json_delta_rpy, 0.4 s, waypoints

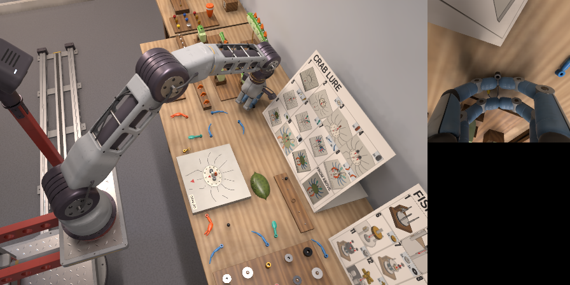R 962 245 4, -9 15 -98, -85 -53 0, 1, tips 18 -9 130, 18 8 131, -18 6 130, -18 -6 130. Camera 577 -514 929, 18 55 -82, 95 -30 1

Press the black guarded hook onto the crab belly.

{"arm": {"position": {"x": 0.0, "y": 0.0, "z": 24.2}, "grip": 0.00, "thumb": {"thumb_x": 0.0, "thumb_y": 3.1, "thumb_z": -1.9}, "index": {"index_x": 0.0, "index_y": -5.4, "index_z": -3.0}, "middle": {"middle_x": 0.0, "middle_y": -3.6, "middle_z": -2.0}, "ring": {"ring_x": 0.0, "ring_y": 3.6, "ring_z": -2.0}}}
